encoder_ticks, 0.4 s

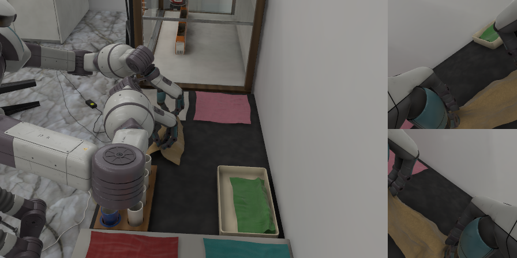R joints 119 37 -96 126 46 -91 100, 653 -35 85, 3 0 -100, 99 -17 3, 0, tips 21 43 152, 28 61 154, 6 59 154. L joints 78 46 -45 120 45 -82 37, 709 145 85, 2 -1 -100, -95 31 -3, 0, tips 24 -49 152, 31 -69 154, 6 -65 153. Torso joints 386. Base. Camera 483 -1104 927, 21 79 -58, 97 -22 5
3401,2474,951,3476,2574,1014,3183,0,21,43,152,28,61,154,6,59,154,2932,2567,1538,3415,2563,1110,2473,0,24,-49,152,31,-69,154,6,-65,153,386,0,0,2048

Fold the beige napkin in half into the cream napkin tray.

3443,2492,977,3445,2635,1031,3127,0,24,68,143,29,43,146,7,51,149,2999,2527,1542,3375,2595,1059,2461,0,25,-71,143,29,-52,147,7,-59,151,385,0,0,2048
